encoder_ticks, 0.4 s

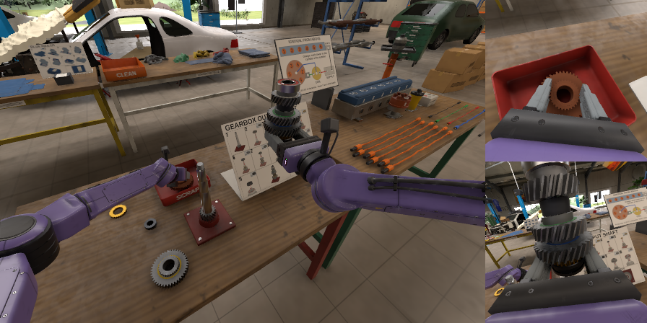R joints 131 47 55 124 -11 52 101, 598 -73 355, 91 40 2, 40 -92 0, 58. L joints 85 39 79 66 45 47 39, 764 292 41, 70 5 -71, 7 -100 0, 55. Torso joints 670. Base. Camera 142 4 618, 78 3 -62, 4 -100 0
3542,2579,2677,3457,1919,2643,3200,58,3010,2488,2947,2799,2558,2578,2496,55,670,0,0,2048

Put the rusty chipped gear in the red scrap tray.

3547,2584,2679,3465,1913,2651,3198,43,3012,2495,2947,2810,2552,2579,2503,74,671,0,0,2048
